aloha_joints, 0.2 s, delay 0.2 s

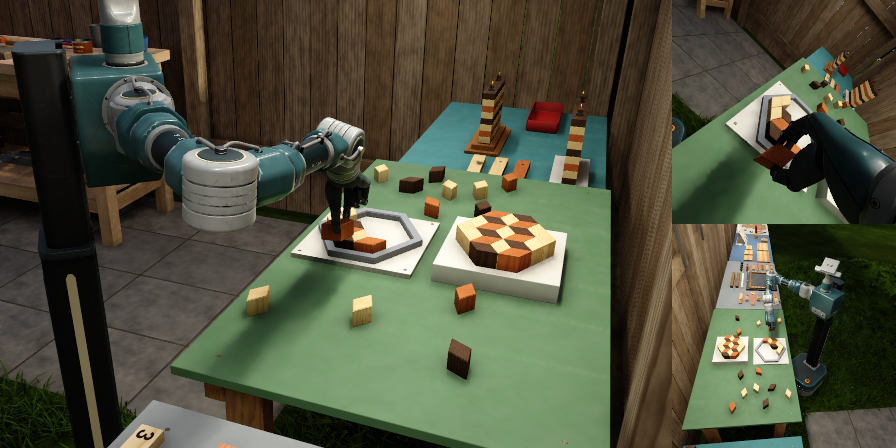R joints 92 83 -97 127 99 -51 -19, 408 -199 111, -1 0 -100, 52 85 0, 30, tips 15 24 124, 24 69 126, 6 68 125, -10 42 56, -22 42 51. Torso joints 681. Base. Camera -20 -1319 650, 32 85 -41, 94 -35 1
[1.606, 1.443, -1.689, 2.211, 1.723, -0.884, -0.328, 0.31, 0.015, 0.024, 0.124, 0.024, 0.069, 0.126, 0.006, 0.068, 0.125, -0.010, 0.042, 0.056, -0.022, 0.042, 0.051, 0.681, 0.000, 0.000, 0.000]

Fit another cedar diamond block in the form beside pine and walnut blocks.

[1.626, 1.033, -1.735, 2.039, 1.464, -0.814, 0.128, 0.16, 0.016, 0.035, 0.122, 0.023, 0.063, 0.125, 0.006, 0.063, 0.124, -0.011, 0.042, 0.056, -0.021, 0.041, 0.051, 0.681, 0.000, 0.000, 0.000]
